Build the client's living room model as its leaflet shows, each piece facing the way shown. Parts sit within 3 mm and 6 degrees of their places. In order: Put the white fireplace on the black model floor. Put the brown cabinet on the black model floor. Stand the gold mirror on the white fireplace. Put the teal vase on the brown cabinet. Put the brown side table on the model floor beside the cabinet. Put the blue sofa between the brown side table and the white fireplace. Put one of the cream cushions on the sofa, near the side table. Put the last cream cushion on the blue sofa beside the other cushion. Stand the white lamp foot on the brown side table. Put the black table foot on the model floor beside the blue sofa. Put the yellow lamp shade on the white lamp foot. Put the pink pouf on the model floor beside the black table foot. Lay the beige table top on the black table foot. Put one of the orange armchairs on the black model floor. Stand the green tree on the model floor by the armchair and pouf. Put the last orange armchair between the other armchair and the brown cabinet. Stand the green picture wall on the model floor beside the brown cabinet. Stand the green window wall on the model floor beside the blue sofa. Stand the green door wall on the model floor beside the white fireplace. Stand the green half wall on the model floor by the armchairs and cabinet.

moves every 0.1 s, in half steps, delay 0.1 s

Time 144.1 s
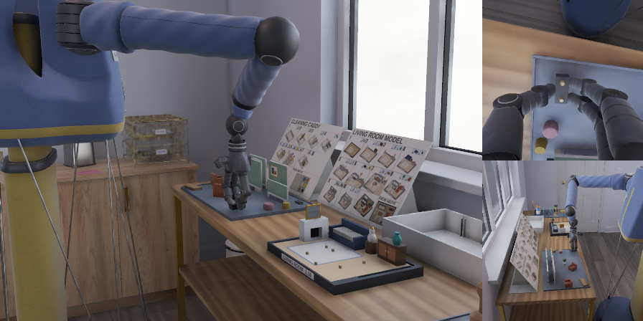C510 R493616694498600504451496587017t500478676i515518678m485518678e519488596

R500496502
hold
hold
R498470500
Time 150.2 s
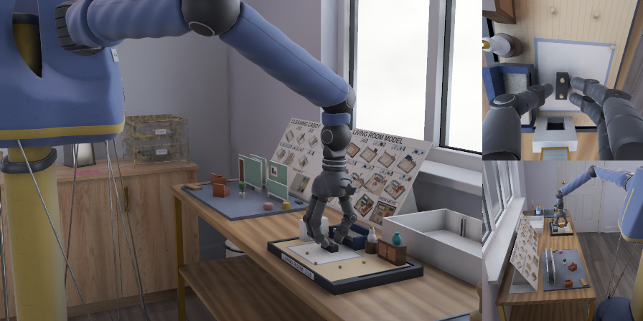C510 R555612588495600497409494459029t500472676i515523678m485523678e482471537

R493396526500516500500t500499500e490462494
R490406550500534500500e500470502
R487440570500548502500e515488515
R485470579500558502500e525498523
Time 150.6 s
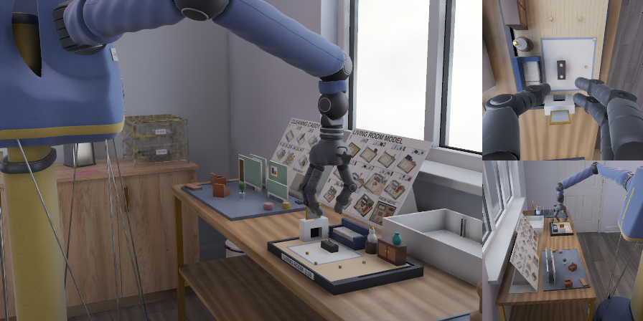C510 R554592593496600498405495471039t500468676i515530678m485530678e479463534

R484492583500560502500e531506529
R482496583500560500500
R482496583500560500500
R482494583500560500500
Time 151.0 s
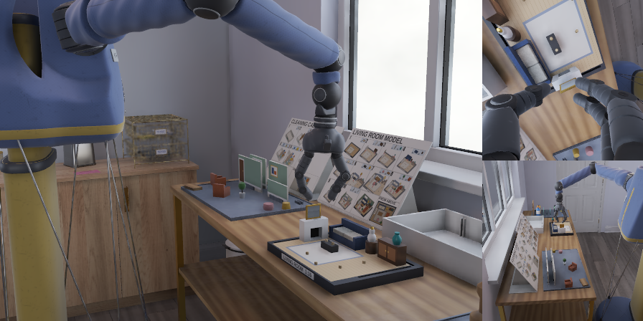C510 R551589610495600500401495514040t500468676i515530678m485530678e484463539

R482496583500560500500
R482498583500560500500e531508531
R482498583500560498500e529508531
R482498583500560498500e531508535
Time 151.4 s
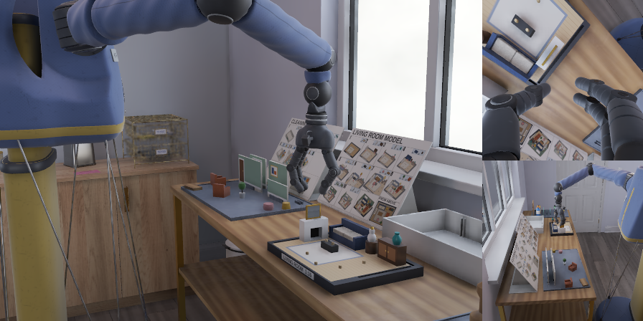C510 R548588628496600502417495555040t500468676i515530678m485530678e491465546

R482498583500560500500
R484494583502560500500
R482498583500560500500
R482496581500560498500
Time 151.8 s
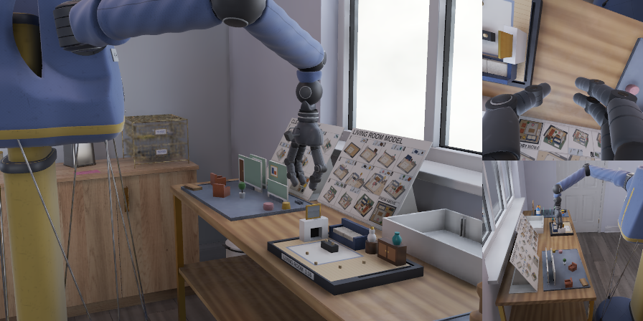C510 R545588646497600503449496586040t500468676i515530678m485530678e498467554

R482496583500560498500e532514545
R482498583500560500500e534510550
R482496583500560500500e534510554
R482498583500560500500e534510557
